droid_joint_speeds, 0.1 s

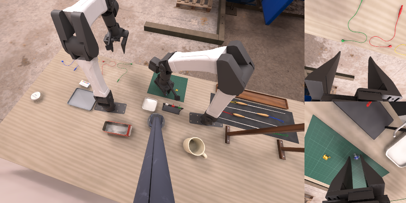R joints 60 16 109 55 90 17, 192 -47 21, -1 0 -100, -68 73 0, 26. L joints 0 20 78 77 89 -3, 397 298 131, 8 -2 -100, 6 100 -1, 75. Camera -105 8 619, 36 5 -93, 14 -99 0

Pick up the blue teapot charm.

[-0.01, -0.02, -0.02, 0.12, 0.02, -0.06, 0.64, 0.00, 0.00, 0.00, 0.00, 0.00, 0.00, 0.00]
